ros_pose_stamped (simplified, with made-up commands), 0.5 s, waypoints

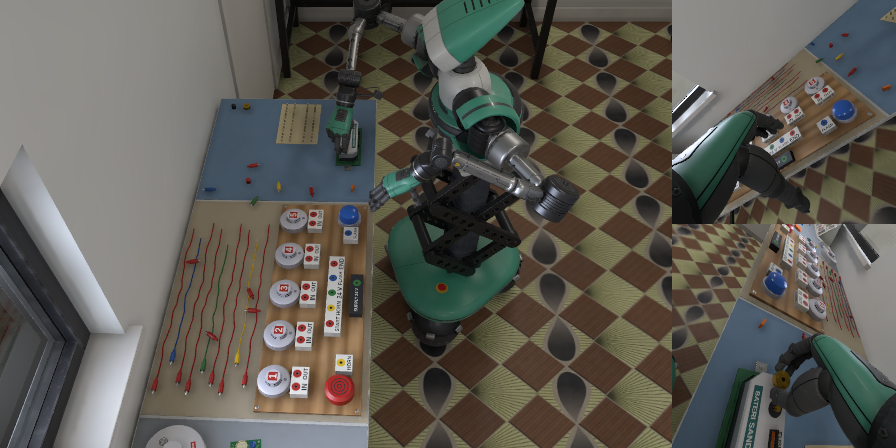R 410 -51 68, 0 -1 -100, 51 86 -1, 22, tips 16 29 124, 24 66 125, 6 67 125, -10 43 56, -22 42 51. L 359 375 245, 0 0 -100, -97 26 0, 96, tips 15 12 123, 21 -106 124, 4 -106 125, -13 -107 122, -28 -104 102. Base. Camera 708 1504 1563, -10 -63 -77, -98 20 -4
right_pose: {position: {x: 0.4099, y: -0.0512, z: 0.0676}, orientation: {x: 0.266, y: 0.964, z: -0.006, w: 0.001}}
right_gripper: {position: 0.0224}
right_thumb: {thumb_x: 0.0163, thumb_y: 0.0291, thumb_z: 0.1241}
right_index: {index_x: 0.0244, index_y: 0.0660, index_z: 0.1251}
right_middle: {middle_x: 0.0055, middle_y: 0.0670, middle_z: 0.1252}
right_ring: {ring_x: -0.0101, ring_y: 0.0426, ring_z: 0.0557}
right_little: {little_x: -0.0221, little_y: 0.0421, little_z: 0.0510}
left_pose: {position: {x: 0.3586, y: 0.3751, z: 0.2451}, orientation: {x: -0.610, y: 0.793, z: 0.000, w: 0.001}}
left_gripper: {position: 0.0960}
left_thumb: {thumb_x: 0.0151, thumb_y: 0.0120, thumb_z: 0.1231}
left_index: {index_x: 0.0211, index_y: -0.1057, index_z: 0.1242}
left_middle: {middle_x: 0.0040, middle_y: -0.1062, middle_z: 0.1253}
left_ring: {ring_x: -0.0125, ring_y: -0.1069, ring_z: 0.1215}
left_little: {little_x: -0.0281, little_y: -0.1044, little_z: 0.1022}
base: {forward: 0.0000, left: 0.0000, turn_left: 0.000}

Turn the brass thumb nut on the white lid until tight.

right_pose: {position: {x: 0.4105, y: -0.0517, z: 0.0680}, orientation: {x: -0.218, y: 0.976, z: -0.003, w: -0.003}}
right_gripper: {position: 0.0288}
right_thumb: {thumb_x: 0.0159, thumb_y: 0.0255, thumb_z: 0.1241}
right_index: {index_x: 0.0238, index_y: 0.0690, index_z: 0.1251}
right_middle: {middle_x: 0.0055, middle_y: 0.0689, middle_z: 0.1251}
right_ring: {ring_x: -0.0100, ring_y: 0.0401, ring_z: 0.0602}
right_little: {little_x: -0.0216, little_y: 0.0411, little_z: 0.0550}
left_pose: {position: {x: 0.3588, y: 0.3753, z: 0.2450}, orientation: {x: -0.610, y: 0.793, z: 0.000, w: 0.001}}
base: {forward: 0.0001, left: 0.0000, turn_left: 0.000}
